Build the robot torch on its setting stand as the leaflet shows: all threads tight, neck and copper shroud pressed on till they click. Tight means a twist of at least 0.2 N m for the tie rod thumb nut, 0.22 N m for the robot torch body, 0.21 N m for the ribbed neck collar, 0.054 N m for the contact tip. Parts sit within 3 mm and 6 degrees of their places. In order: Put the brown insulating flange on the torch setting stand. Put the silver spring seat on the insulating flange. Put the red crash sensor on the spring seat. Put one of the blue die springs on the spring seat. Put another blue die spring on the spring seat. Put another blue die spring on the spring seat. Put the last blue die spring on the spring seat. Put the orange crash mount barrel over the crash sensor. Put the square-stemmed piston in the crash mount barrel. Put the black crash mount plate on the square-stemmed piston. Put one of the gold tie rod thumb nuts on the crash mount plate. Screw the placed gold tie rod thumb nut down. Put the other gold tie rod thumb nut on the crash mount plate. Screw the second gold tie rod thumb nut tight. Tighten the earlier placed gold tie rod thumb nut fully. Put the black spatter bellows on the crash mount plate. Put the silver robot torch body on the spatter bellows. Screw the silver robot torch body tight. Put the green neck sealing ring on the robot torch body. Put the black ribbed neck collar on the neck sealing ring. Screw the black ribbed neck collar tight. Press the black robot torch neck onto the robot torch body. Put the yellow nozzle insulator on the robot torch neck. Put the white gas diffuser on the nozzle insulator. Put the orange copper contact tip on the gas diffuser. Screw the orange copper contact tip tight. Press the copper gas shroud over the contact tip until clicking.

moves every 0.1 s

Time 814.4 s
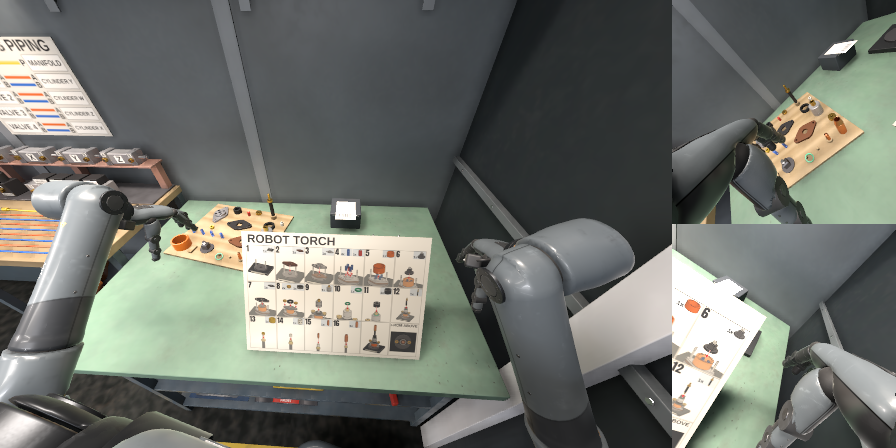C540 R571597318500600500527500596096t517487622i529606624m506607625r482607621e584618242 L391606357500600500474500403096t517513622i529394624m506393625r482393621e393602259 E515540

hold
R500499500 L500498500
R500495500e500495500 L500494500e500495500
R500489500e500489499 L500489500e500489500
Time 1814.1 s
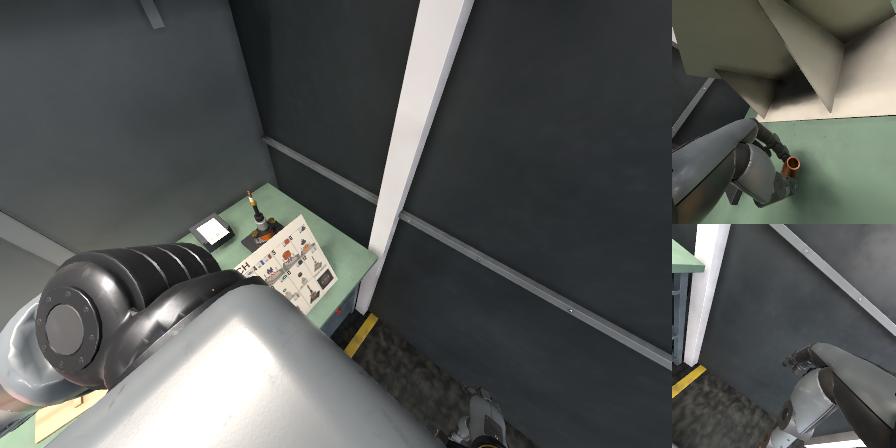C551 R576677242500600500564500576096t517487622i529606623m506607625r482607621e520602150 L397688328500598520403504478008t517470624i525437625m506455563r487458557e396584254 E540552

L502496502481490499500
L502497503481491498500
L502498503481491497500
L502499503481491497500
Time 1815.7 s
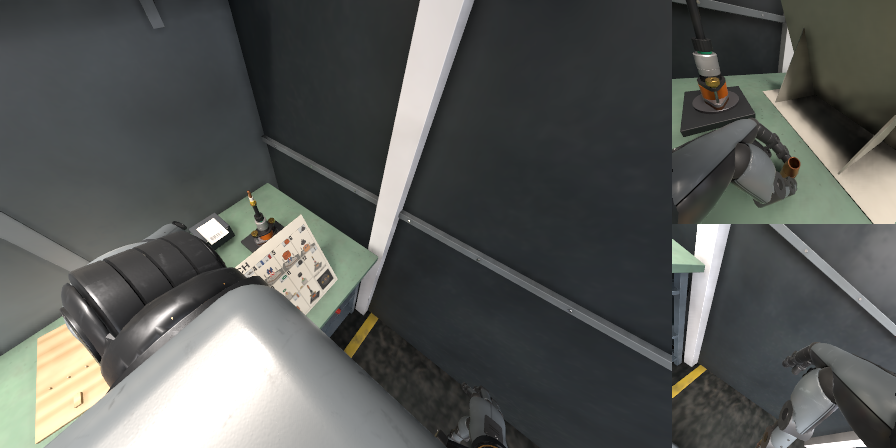C551 R576678242500600500564500576096t517487622i529606623m506607625r482607621e520602150 L400688327530575440419486442007t517470624i525437625m506455563r487458557e405593292 E540552

hold
hold
hold
hold
L500501500
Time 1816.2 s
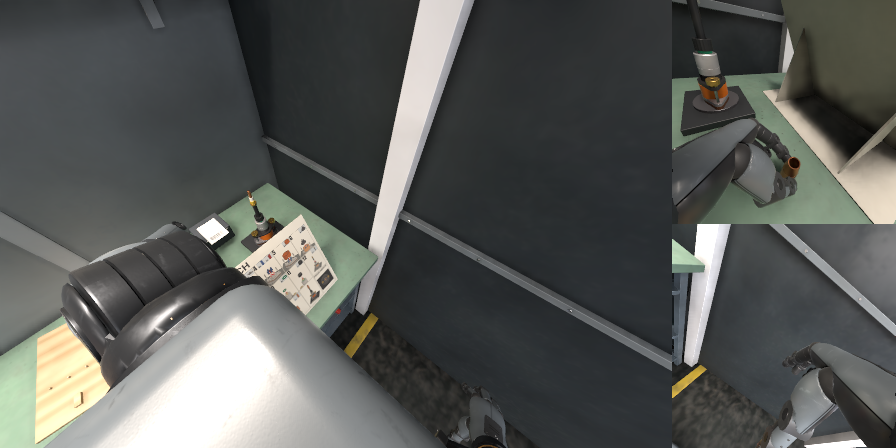C551 R576678242500600500564500576096t517487622i529606623m506607625r482607621e520602150 L400688327530574440420486442007t517470624i525437625m506455563r487458557e405593292 E540552

hold
L501502500
hold
L500501500
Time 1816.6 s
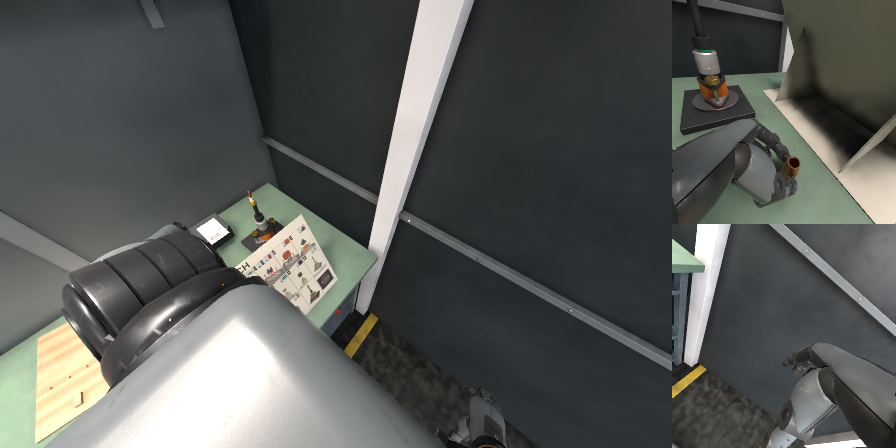C551 R576678242500600500564500576096t517487622i529606623m506607625r482607621e520602150 L400689327530574440420486442007t517470623i525437625m506455563r487458557e406594293 E540552

L500500500
hold
hold
hold
hold
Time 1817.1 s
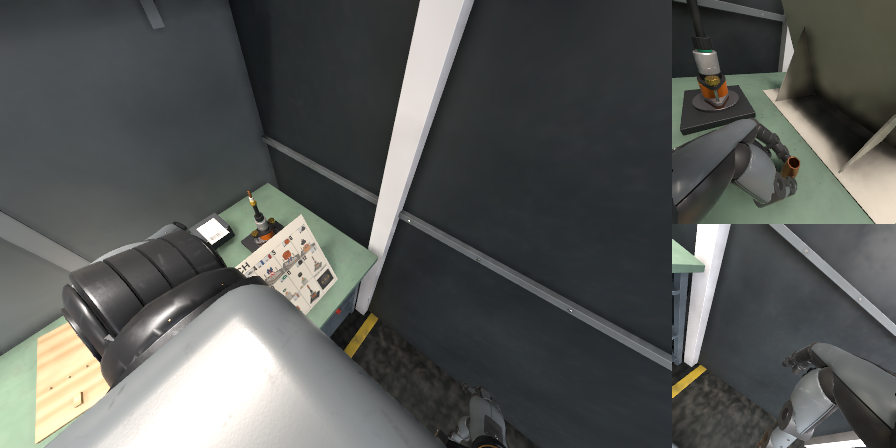C551 R576678242500600500564500576096t517487622i529606623m506607625r482607621e520602150 L400689327530575440420486442007t517470623i525437625m506455563r487458557e406594294 E540552

hold
Lt501496499i499505499
Lt500499500i500501500
Lt500501500i500499500
Lt500502500i500499500
Lt500502500i500498500
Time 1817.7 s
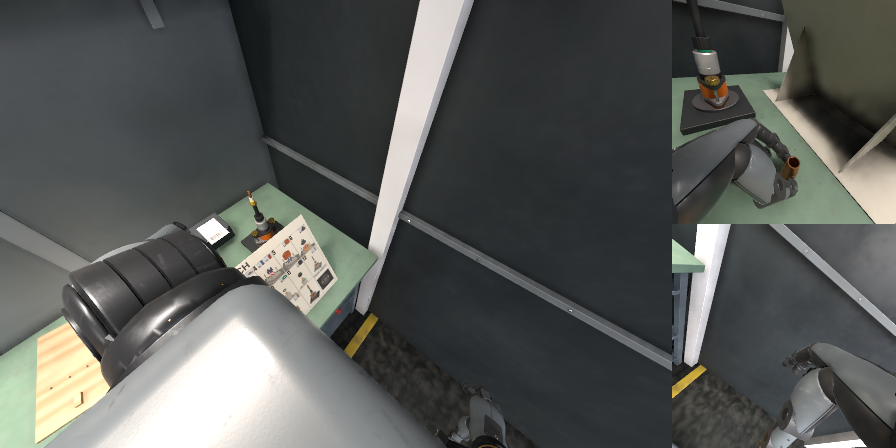C551 R576678242500600500564500576096t517487622i529606623m506607625r482607621e520602150 L400689327530575440420486442010t516472624i525435625m506455563r487458557e406594293 E540552

Lt500503500i500497500
Lt501507500i501493500m500501504r500501503
Lt500507500m500502507r500501505
Lm500502507r500502506
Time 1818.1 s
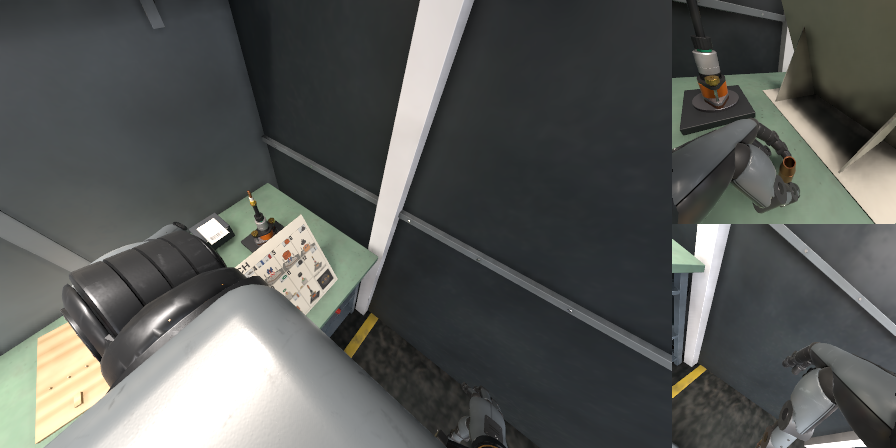C551 R576678242500600500564500576096t517487622i529606623m506607625r482607621e520602150 L400689327530575440420486442019t517478624i526428625m506457568r487459561e406594294 E540552

Lt500502500m500500506r500501506
Lm500499505
Lr500500503
hold
hold
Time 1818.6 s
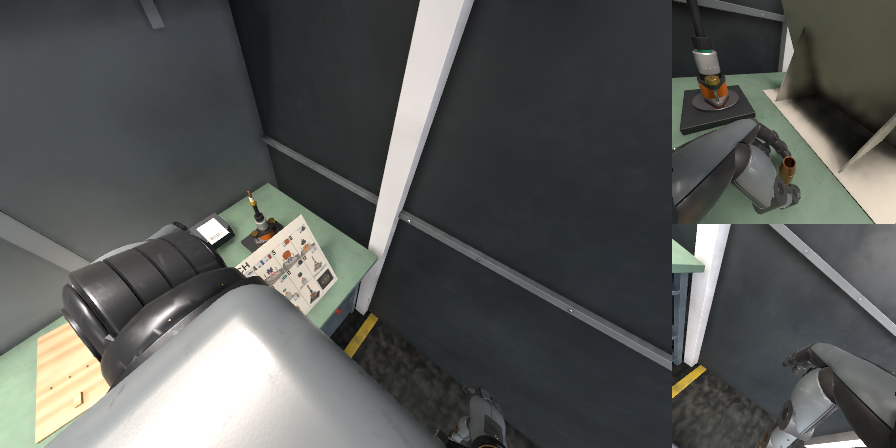C551 R576678242500600500564500576096t517487622i529606623m506607625r482607621e520602150 L400689327530575440420486442021t517480624i526428625m506456574r487460566e406594293 E540552

L500492500501502501500
L500485500504504502500
L501483499507506503500
L502483499509509503500
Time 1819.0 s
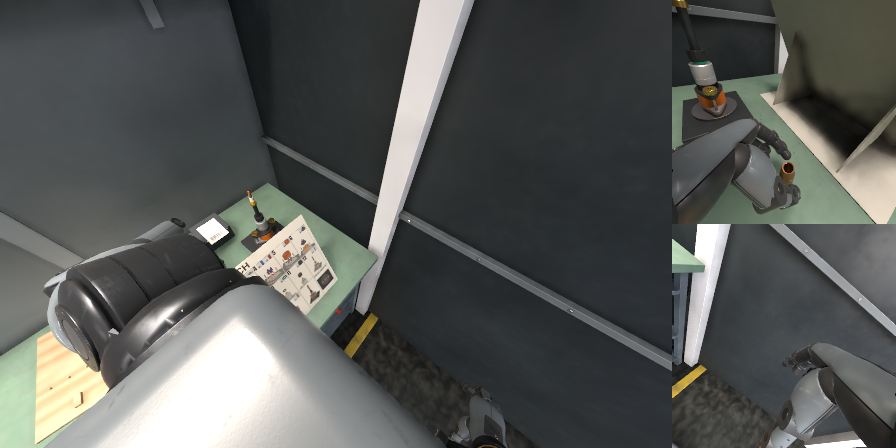C551 R576678242500600500564500576096t517487622i529606623m506607625r482607621e520602150 L400684327524579443417486446021t517480624i526428625m506456574r487460566e400588286 E540552

L502484499510511503500
L502486499511512504500
L503487499513512503500
L502488498514513502500
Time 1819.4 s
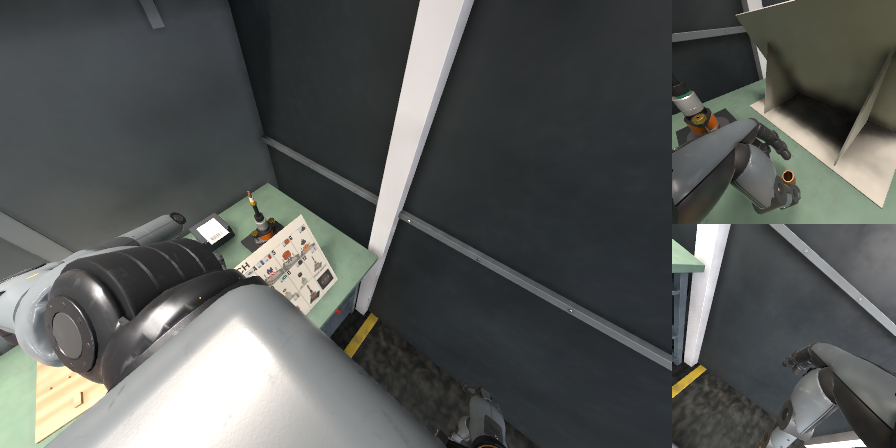C551 R576678242500600500564500576096t517487622i529606623m506607625r482607621e520602150 L401678327510589455409490460021t517480624i526428625m506456574r487460566e393579277 E540552

L501492497514514502500
L502495497515514502500
L502497498516515501500
L501499498515515499500e498494486
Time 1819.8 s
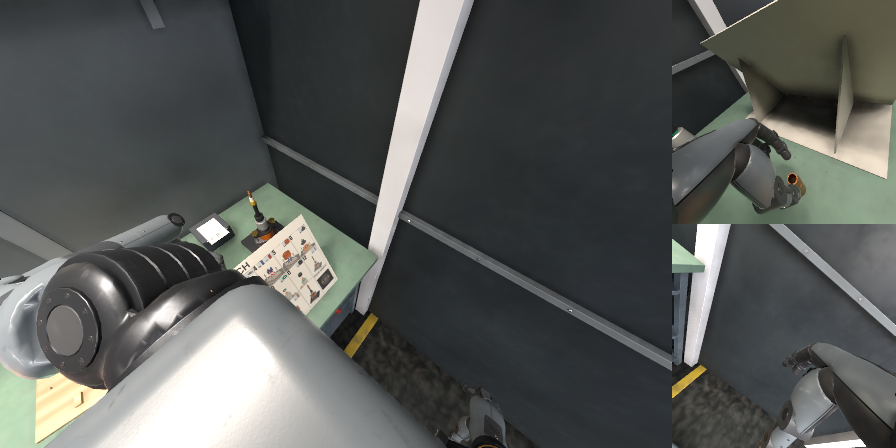C551 R576678242500600500564500576096t517487622i529606623m506607625r482607621e520602150 L401676327500597475402494479021t517480624i526428625m506456574r487460566e390575269 E540552

L500500497515515498500
L500499497514514498500
L500499498511511499500
L500500498508507499500
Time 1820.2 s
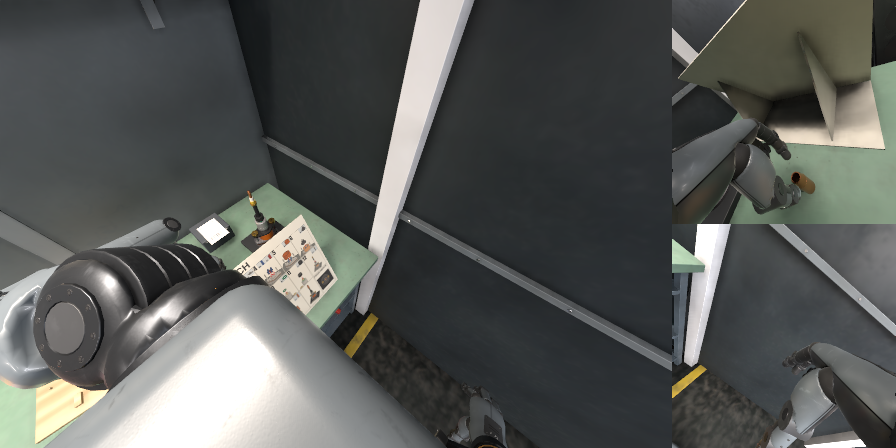C551 R576678242500600500564500576096t517487622i529606623m506607625r482607621e520602150 L401676327499600496400499499021t517480624i526428625m506456574r487460566e390574263 E540552

L501500499504504499500
hold
hold
hold
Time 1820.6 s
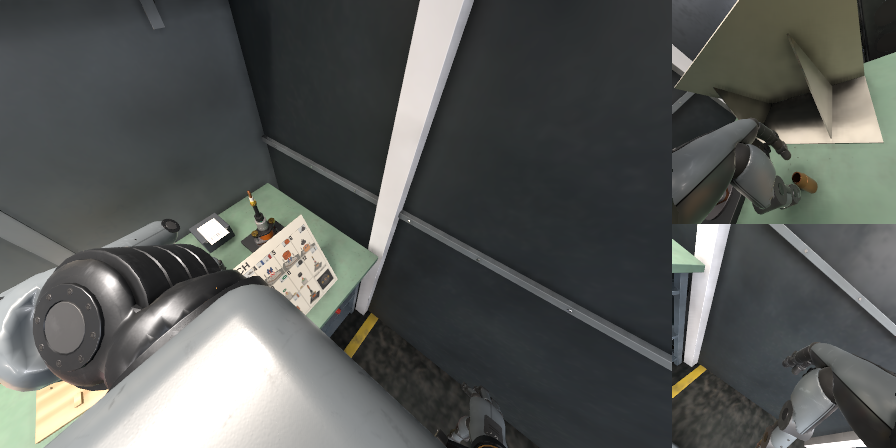C551 R576678242500600500564500576096t517487622i529606623m506607625r482607621e520602150 L401676327500600500400500502021t517480624i526428625m506456574r487460566e390575262 E540552

hold
Lt500503501i500495501m500500505
Lt500513501i501484501m500495522
Lt500524500i502475500m500473542
Lt500528498i502476498m500448542
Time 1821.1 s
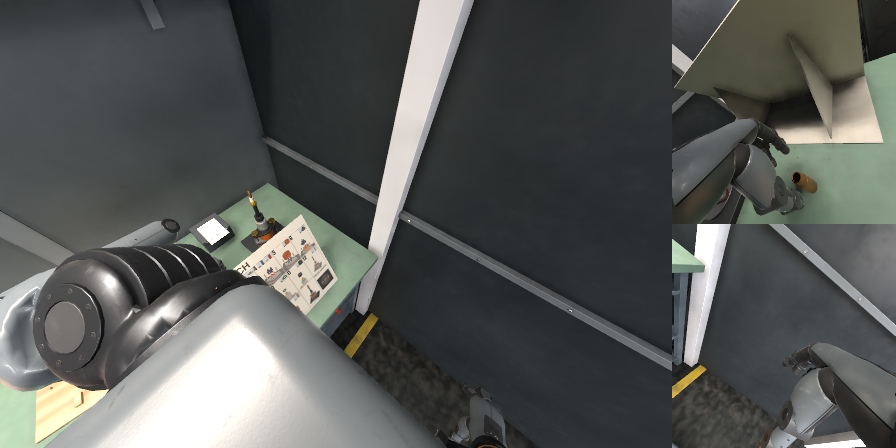C551 R576678242500600500564500576096t517487622i529606623m506607625r482607621e520602150 L401676327500600500400500502045t517492625i527411627m506450600r487460566e390575262 E540552

Lt500521497i502485498m500448525
Li501491498m500463507
Lm500483500
hold
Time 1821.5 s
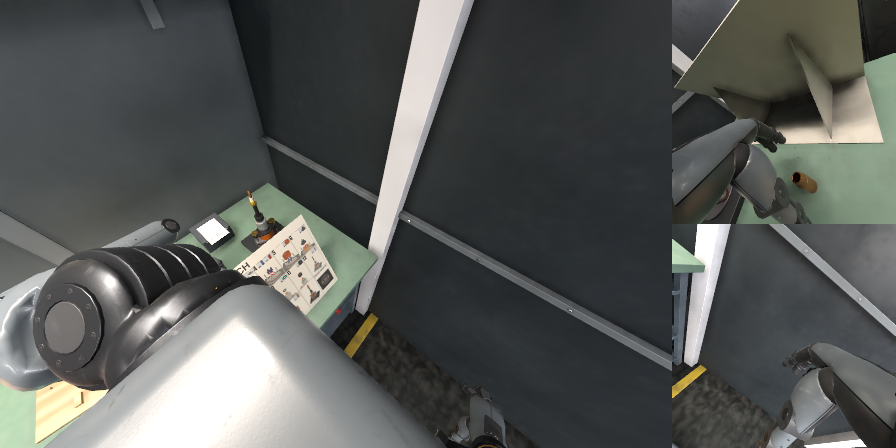C551 R576678242500600500564500576096t517487622i529606623m506607625r482607621e520602150 L401676327500600500400500502096t517513622i529395624m506395625r487460566e390575262 E540552

hold
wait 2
L500502500500502500500t500497501i499507502m500502500
L500504499500505499500t500492502i499513502m500508500
L500505499500507499500t500489502i499515501m500511500
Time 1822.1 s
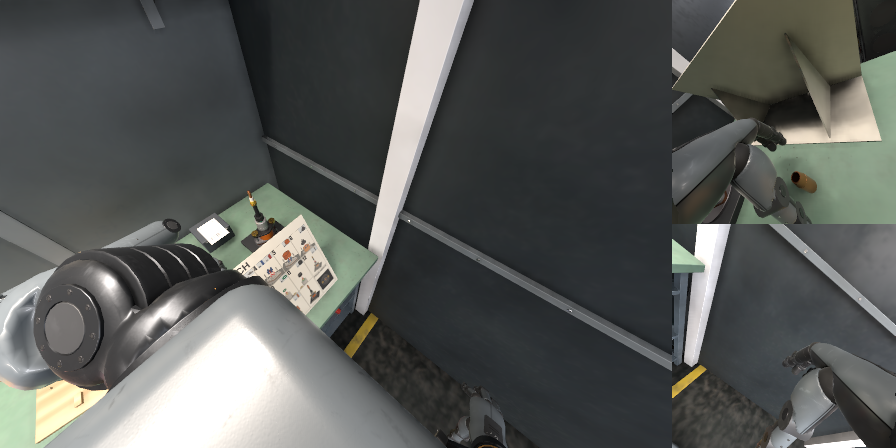C551 R576678242500600500564500576096t517487622i529606623m506607625r482607621e520602150 L401676327500600500400500506095t517510623i528401625m506396625r487460566e391575263 E540552

L499505499500507499500t500488501i499511500m500511500
L499506500500508499500t500488500i499509500m500511500
L499506500500508500500t500490500i499510500m500512500
L500506499500508500500t500489500i499510500m500512500
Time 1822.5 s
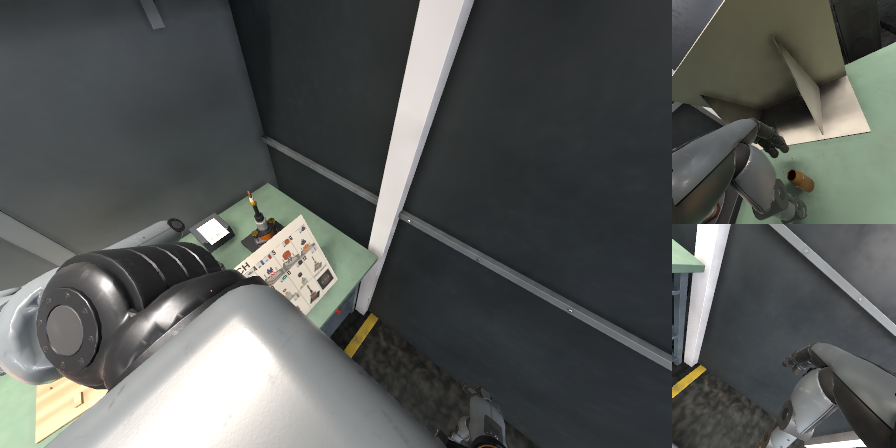C551 R576678242500600500564500576096t517487622i529606623m506607625r482607621e520602150 L401679326502600500402502517065t517495624i527416625m506412625r487460566e391578267 E540552

L500505499499508499500t500489500i499510500m500512500
L499505500500508499500t500490500i500505500m500512500
L499506499500507500500t500491500i500505500m500506500
L500506499500505500500t500498500m500504500
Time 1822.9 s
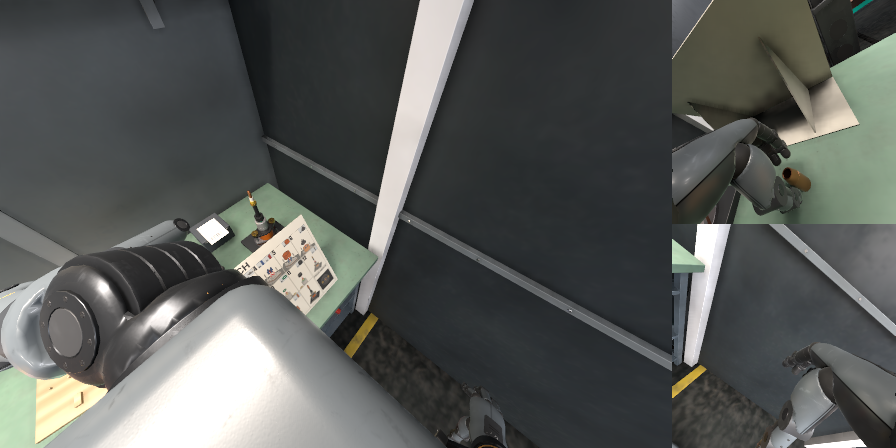C551 R576678242500600500564500576096t517487622i529606623m506607625r482607621e520602150 L401682326503600499404503529041t517482624i526425625m506426625r487460566e392580270 E540552

L500505500500503500500t500497500
L500506500t500498499i500502499m500503499
L501506500t500493499i500504499m500504499r500499498
L500506500t500499500i500499500m500500499r500500501
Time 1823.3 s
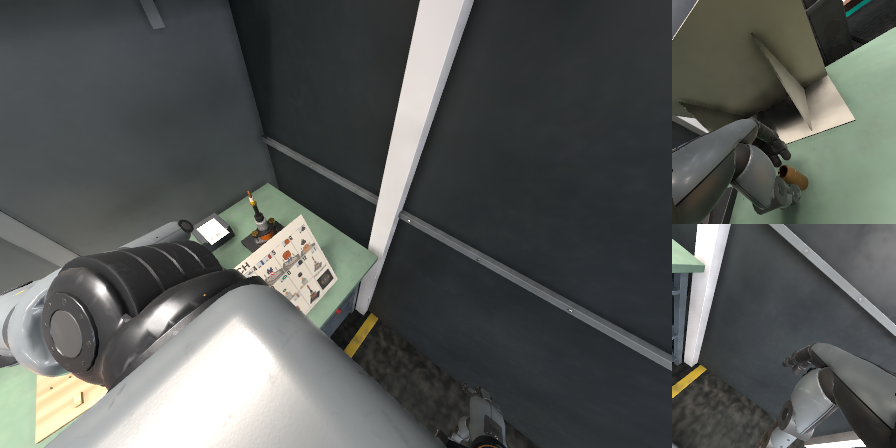C551 R576678242500600500564500576096t517487622i529606623m506607625r482607621e520602150 L401684326503600499405503531033t517478623i526429624m506429624r487460566e393582272 E540552

L500506500i500498500m500499500r500500501
L500506500i500498500
L500505500
L500505499
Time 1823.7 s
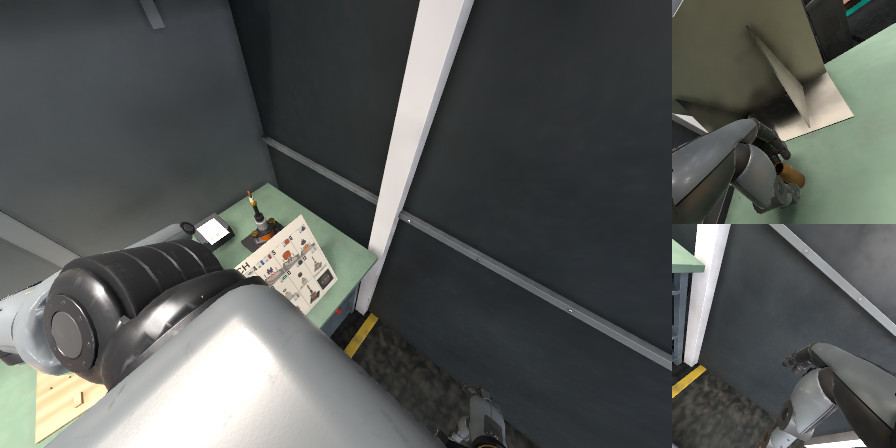C551 R576678242500600500564500576096t517487622i529606623m506607625r482607621e520602150 L401687326503600499405503531035t517479624i526427624m506428624r487460567e394583273 E540552

L500505499
L500504500
hold
L500501500
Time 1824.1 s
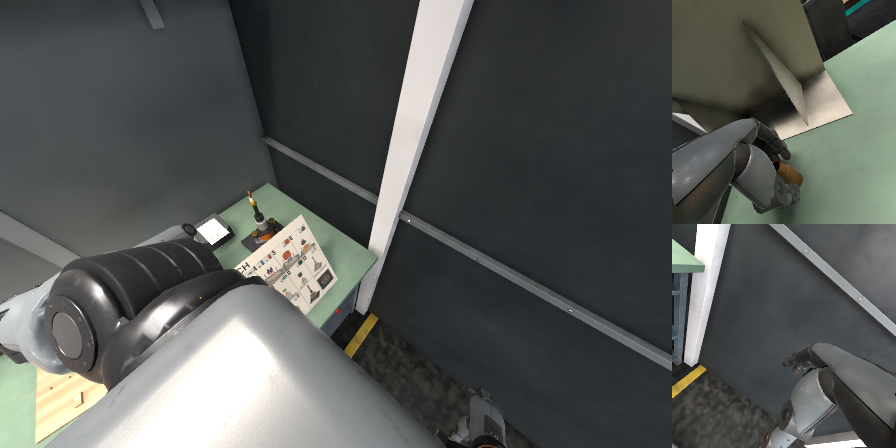C551 R576678242500600500564500576096t517487622i529606623m506607625r482607621e520602150 L401688326503600499405503531035t517479624i526427624m506428624r487460567e395585273 E540552

hold
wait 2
L501500501
hold
hold
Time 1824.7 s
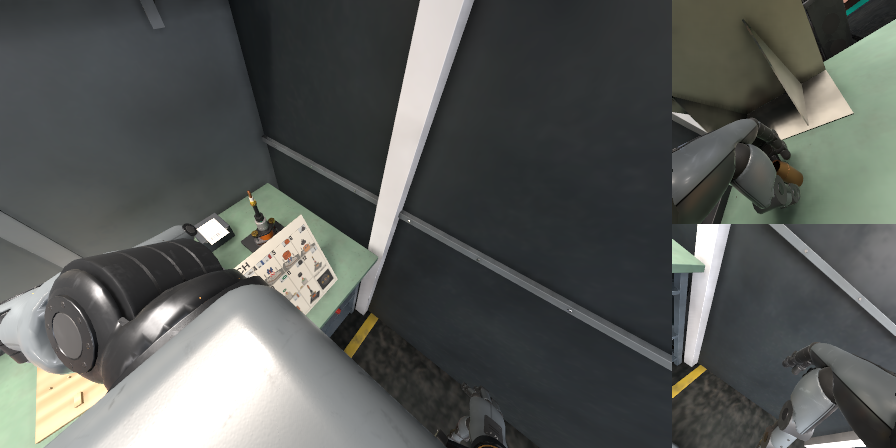C551 R576678242500600500564500576096t517487622i529606623m506607625r482607621e520602150 L401689326503600499405503531035t517479624i526427624m506428624r487460567e395585273 E540552

hold
Lt500494500i500504500m500504500
hold
Lt500494500i500504500m500504500
Lt500495500i500504500m500504500
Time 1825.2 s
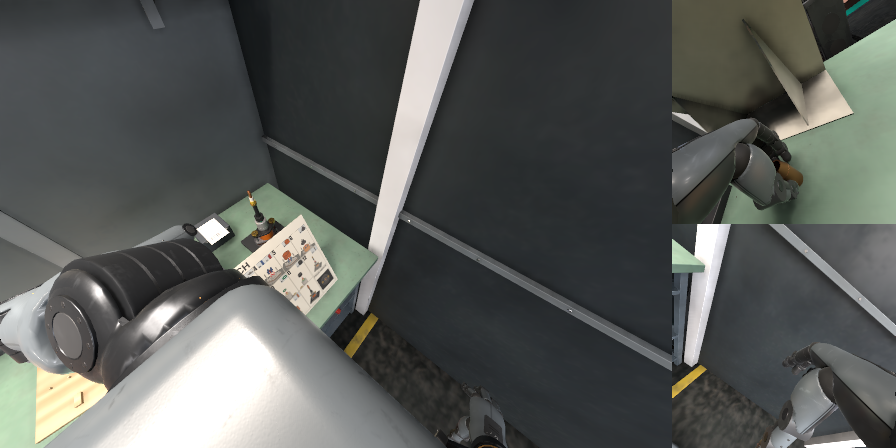C551 R576678242500600500564500576096t517487622i529606623m506607625r482607621e520602150 L401689326503600499405503531025t517473624i526431624m506432624r487460567e395585273 E540552

Lt500496500i500504500m500504500
Lt500496500i500504500m500504500
Lt500501500i500504500m500504500
Li500504500m500504500
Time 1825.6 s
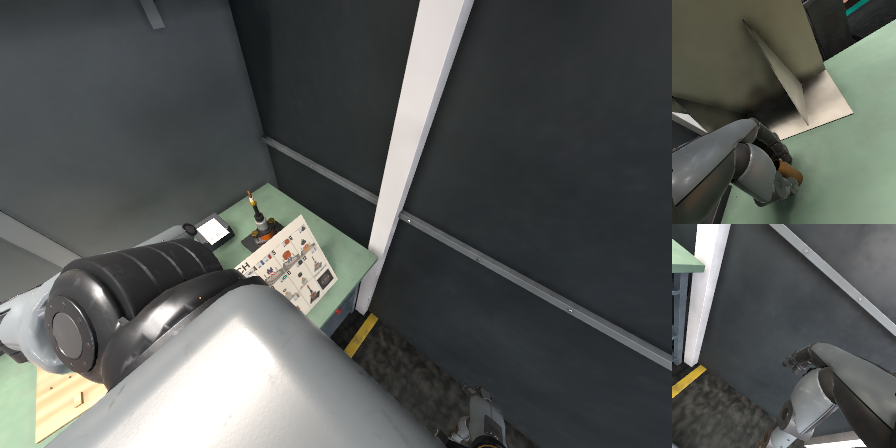C551 R576678242500600500564500576096t517487622i529606623m506607625r482607621e520602150 L401689326503600499405503531018t517471624i525436625m506437624r487460567e395585273 E540552

Lt500496499i500501500m500500499
Lt501489497i500501499m500501499r500500498
Lt501485496i500503499m500503499r500500497
Lt501486496i500505498m500505498r500500497
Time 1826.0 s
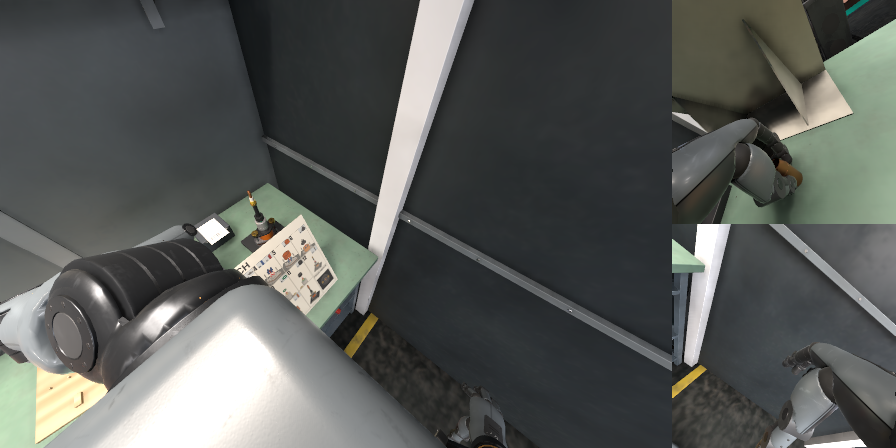C551 R576678242500600500564500576096t517487622i529606623m506607625r482607621e520602150 L401689326503600499405503531015t517467623i525436625m506436624r487460565e395585273 E540552

Lt501489497i499507498m500506498r500500497
Lr500500497
Lr500500497
Lt502489497r500500497
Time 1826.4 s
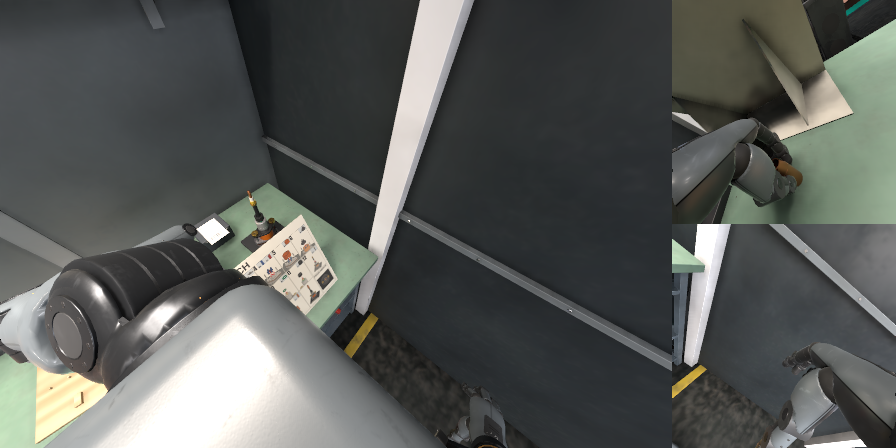C551 R576678242500600500564500576096t517487622i529606623m506607625r482607621e520602150 L401689326503600499405503531015t516468623i525436624m506436624r487460561e395585273 E540552

hold
L500498500r500499497
L500495500
L500492501
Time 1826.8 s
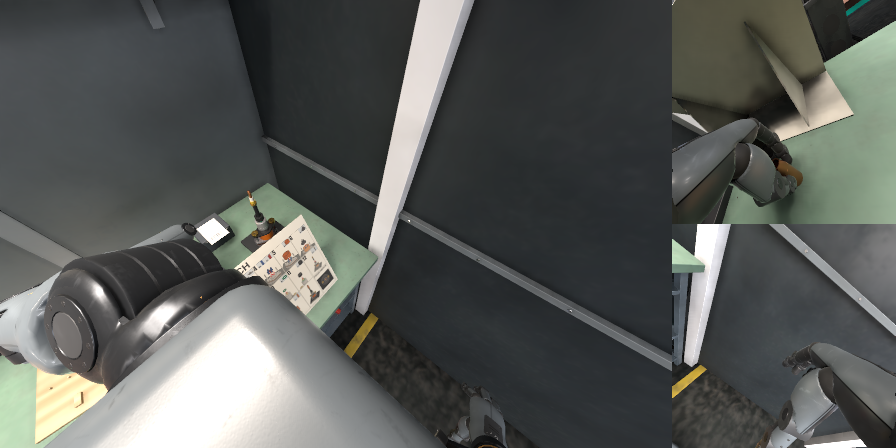C551 R576678242500600500564500576096t517487622i529606623m506607625r482607621e520602150 L401687326503600499405503531015t517468623i525436624m506437624r487459558e395584273 E540552

L500490500r500499499
L500490500e495491500
L500492500
L501495500
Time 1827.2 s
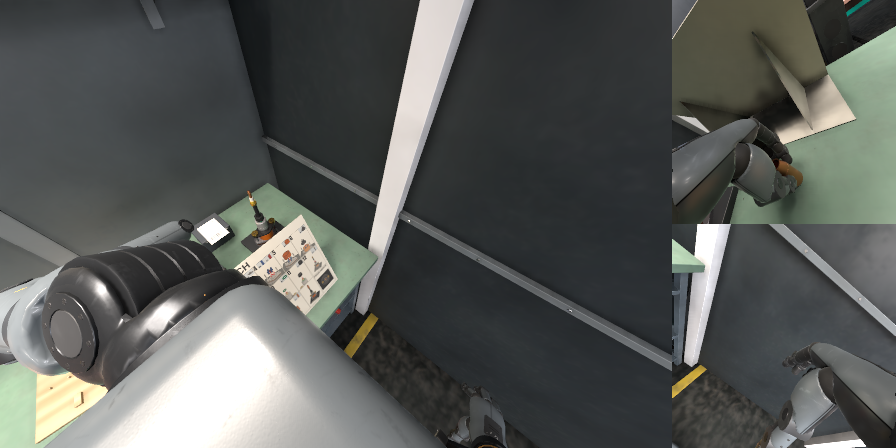C551 R576678242500600500564500576096t517487622i529606623m506607625r482607621e520602150 L401684326502600499405503531015t517468623i525436624m506437624r487458557e393581272 E540552

hold
hold
L500485500
L500470500
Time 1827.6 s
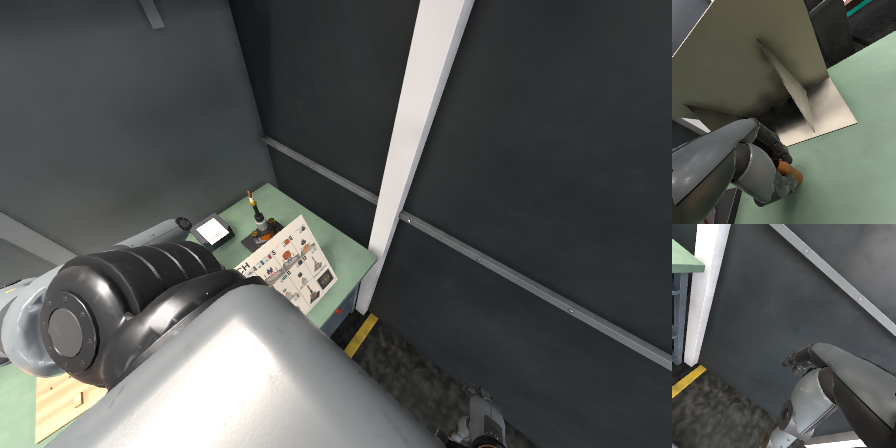C551 R576678242500600500564500576096t517487622i529606623m506607625r482607621e520602150 L401679326502600499405502531015t517468623i525436624m506437624r487458557e392579271 E540552

L500461500
L501456500
L501455500500499499500e495485481
L501457501e501501476
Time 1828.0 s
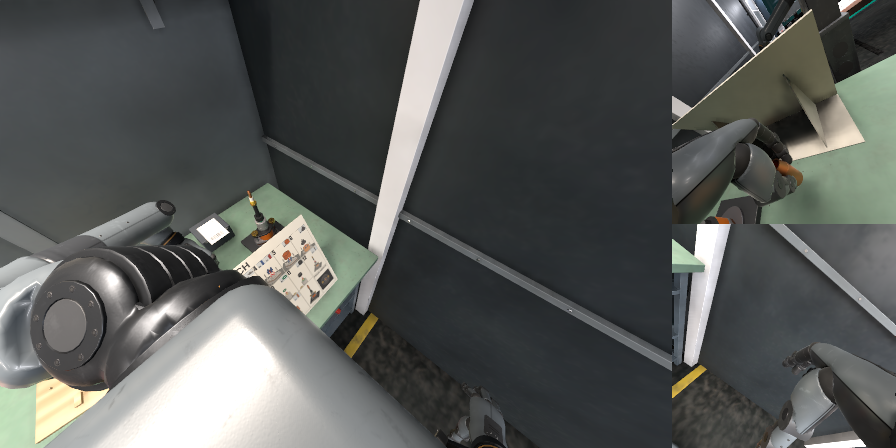C551 R576678242500600500564500576096t517487622i529606623m506607625r482607621e520602150 L401660326503600500405503531015t517468623i525436624m506437624r487458557e389569264 E540552

L502458508499499500500e505513482
L504458516499499500500e506516493
L507460523e503509506
L509462528500499500500
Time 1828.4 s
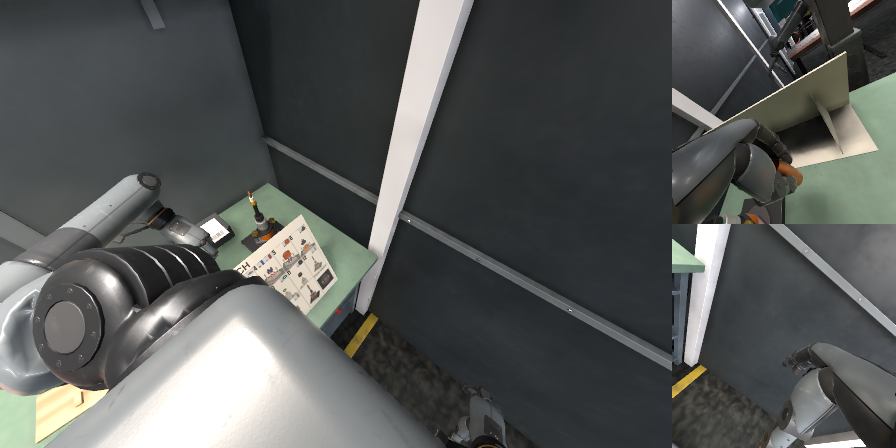C551 R576678242500600500564500576096t517487622i529606623m506607625r482607621e520602150 L403642334502600499405502530015t517468623i525436624m506437624r487458557e390574260 E540552

L509464532
L510463534500499499500
L510463535
L511464537500499500500
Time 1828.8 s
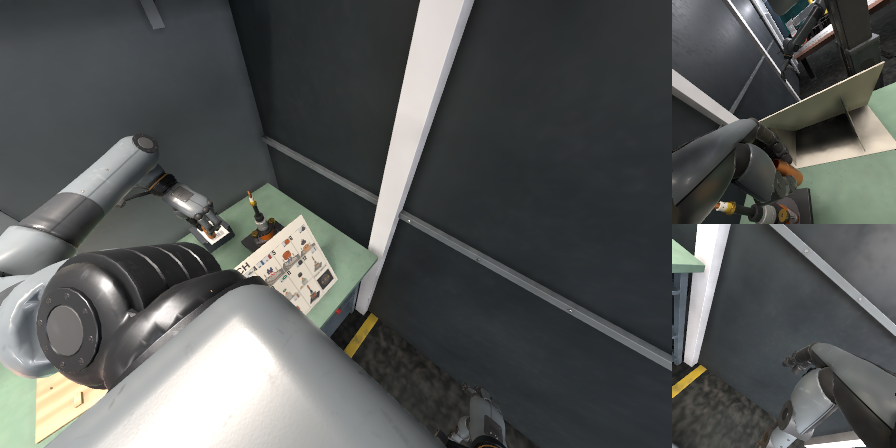C551 R576678242500600500564500576096t517487622i529606623m506607625r482607621e520602150 L408626349503600499404503528015t517468623i525436624m506437624r487458557e389571271 E540552

L512467538e501489536
L512471539500499500500e502482538
L512476541e505481538
L513481541
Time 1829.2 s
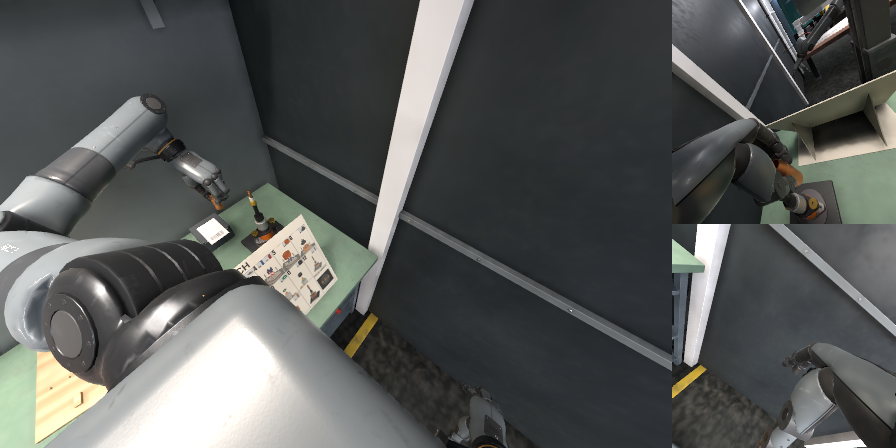C551 R576677242500600500564500576096t517487622i529606623m506607625r482607621e520602150 L413614366503600499404503527015t517468623i525436624m506437624r487458557e391564288 E540552

L519490536500499500500
L525498531
L527503527501499500500
L526503523e511497521
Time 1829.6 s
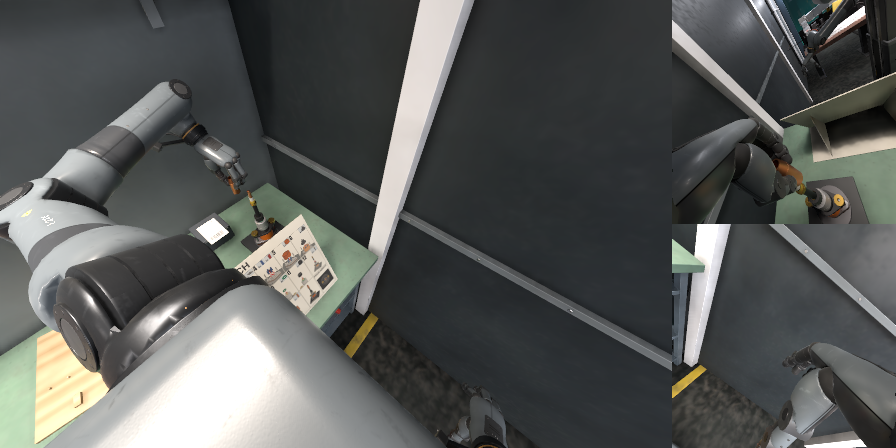C551 R576677242500600500564500576096t517487622i529606623m506607625r482607621e520602150 L423613380503600498404503526015t517468623i525436624m506437624r487458557e396563302 E540552

L521503518e509495516
L514502513e507498511
L507501506
hold
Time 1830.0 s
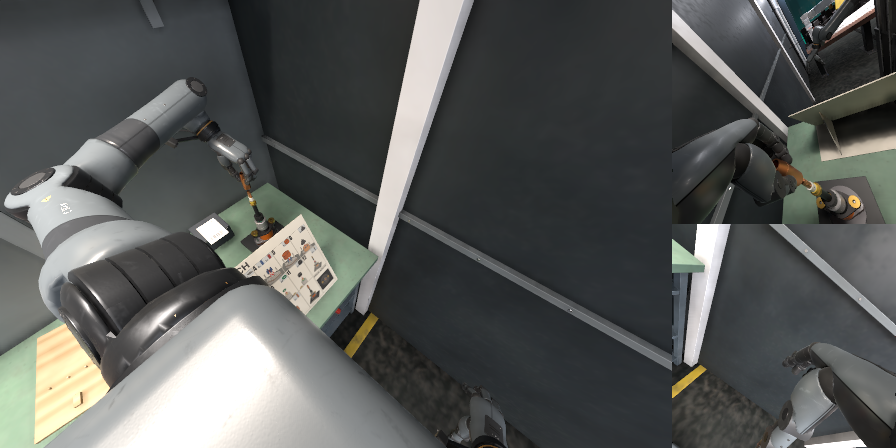C551 R576677242500600500564500576096t517487622i529606623m506607625r482607621e520602150 L429614384503600499403503526015t517468623i525436624m506437624r487458557e399561308 E540552

hold
hold
Lt500489497m500506497r500499499
hold
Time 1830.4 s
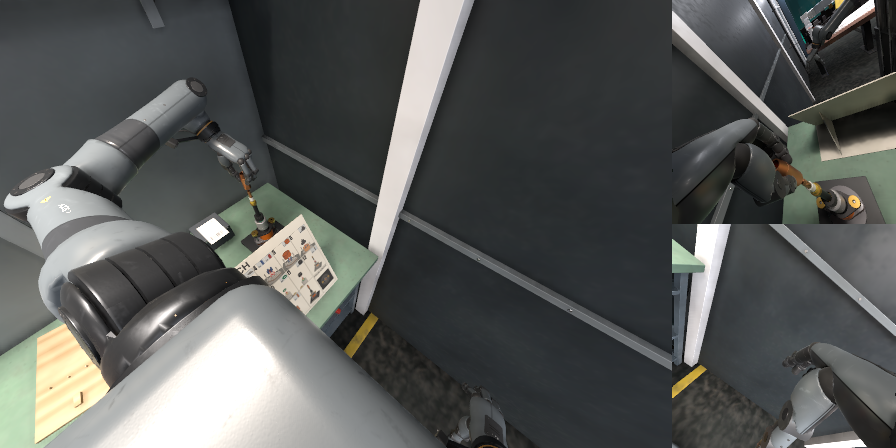C551 R576677242500600500564500576096t517487622i529606623m506607625r482607621e520602150 L429614384503600499403503526015t517468623i525437624m506437624r486457556e399561308 E540552

hold
L501500500
hold
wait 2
L499501499499500500500
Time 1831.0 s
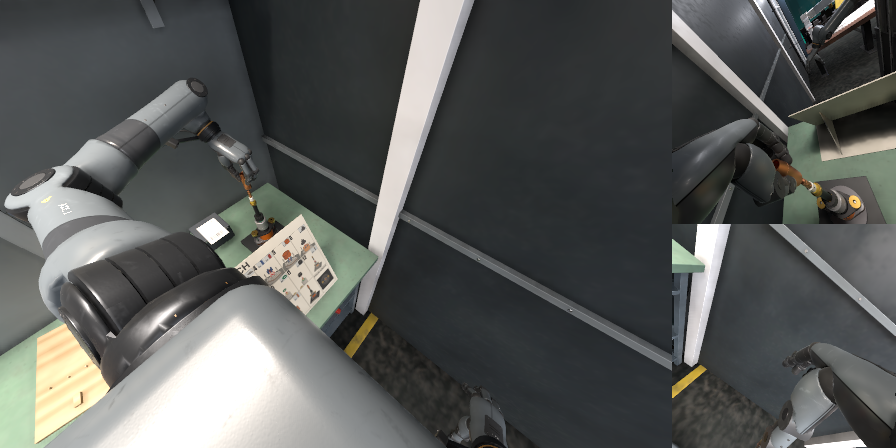C551 R576677242500600500564500576096t517487622i529606623m506607625r482607621e520602150 L429614385503600499403503526015t516468623i525437624m506437624r486457556e399561308 E540552

L498502498498500500500
L499504499498500500500
L500506499
L500509500
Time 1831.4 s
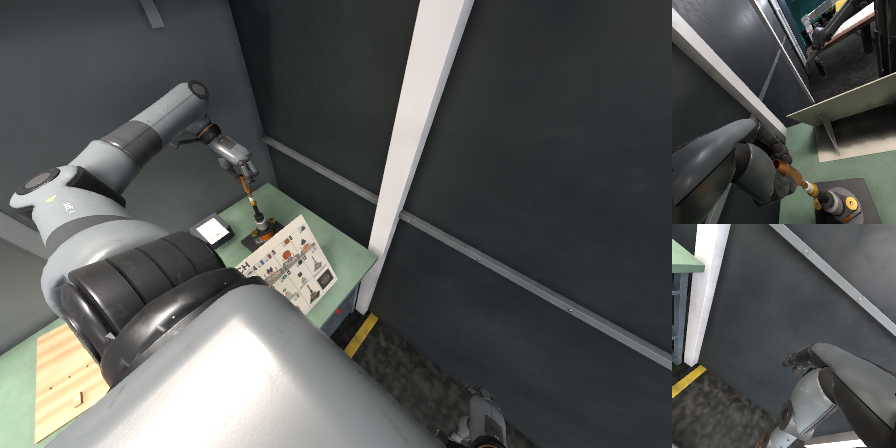C551 R576677242500600500564500576096t517487622i529606623m506607625r482607621e520602150 L428616384503600497403504526015t516468623i525437624m506437624r486457556e400562309 E540552

L500512500
L500512500
L500511499
L500508499t502489497m500506498
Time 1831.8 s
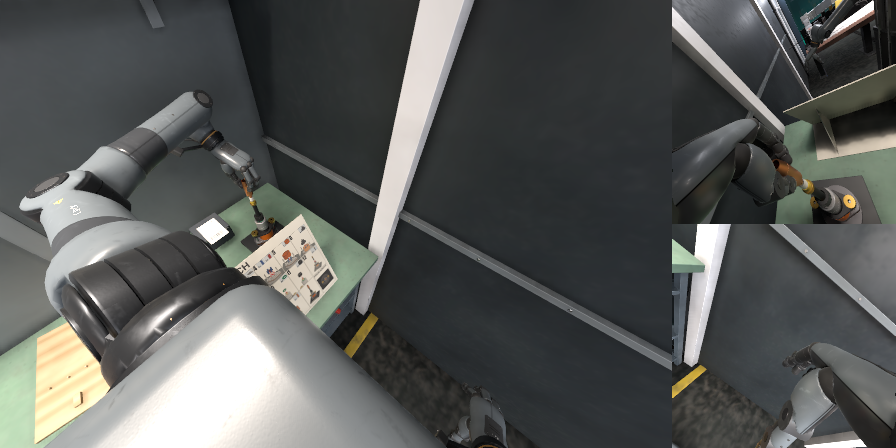C551 R576677242500600500564500576096t517487622i529606623m506607625r482607621e520602150 L428621384503600496403504526015t516468623i525437624m506437624r486457556e401564309 E540552

L500505500
L500503500
hold
hold
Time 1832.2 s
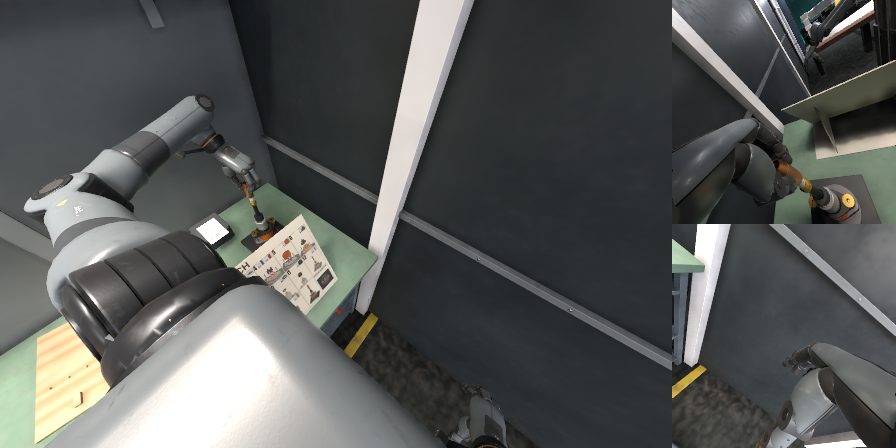C551 R576677242500600500564500576096t517487622i529606623m506607625r482607621e520602150 L428623384503600497403504526015t517468623i525437624m506437624r486457556e401565309 E540552

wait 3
L500501500501500500500
L500503499502500500500
L500504499
L500504499
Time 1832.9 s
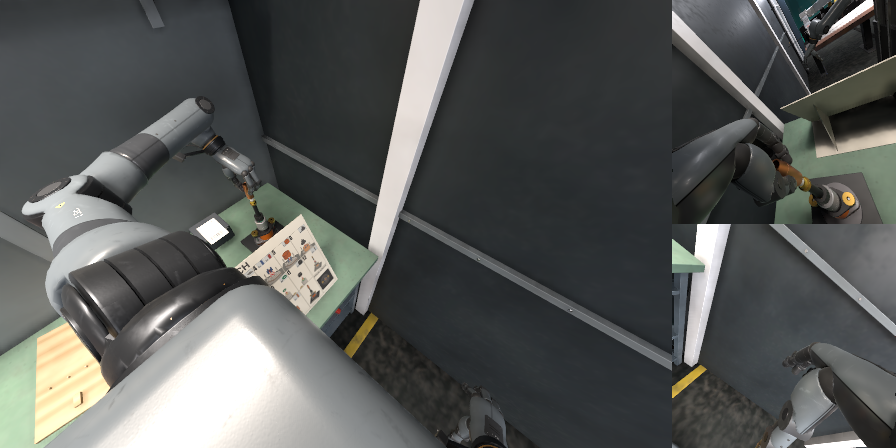C551 R576677242500600500564500576096t517487622i529606623m506607625r482607621e520602150 L428624384503600498403503526015t517468623i525437624m506437624r486457556e400566308 E540552

L500504500
L500505500
L500505500
L500505500
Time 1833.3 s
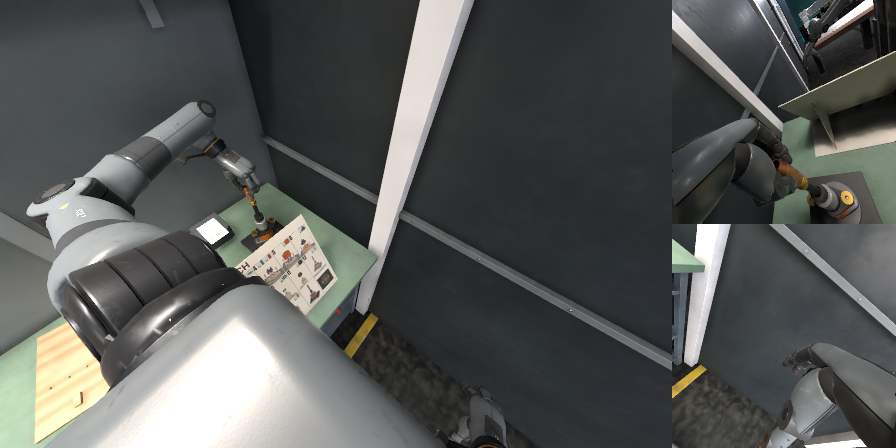C551 R576677242500600500564500576096t517487622i529606623m506607625r482607621e520602150 L428627384503600498403503526015t517468623i525437624m506437624r486457556e401567308 E540552

L500504500
L500504500
L500504500
L500504499
